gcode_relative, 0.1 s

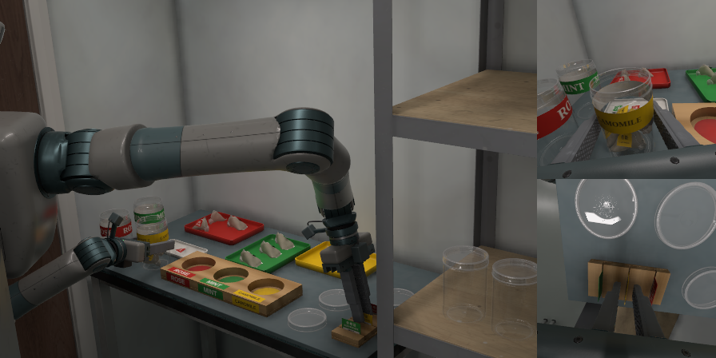R 215 -751 52, -14 -21 -97, 83 -56 0, 22. L 562 -202 72, 90 -34 -27, -36 -93 0, 79. Base. Camera -1295 -773 871, 94 13 -32, 12 -99 -6

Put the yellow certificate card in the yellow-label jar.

T1 G91 G1 X0.4 Y0.0 Z-0.1 A0.3 B0.0 C0.1 S21.6
T2 G91 G1 X0.0 Y0.0 Z0.0 A0.0 B0.0 C0.0 S64.7
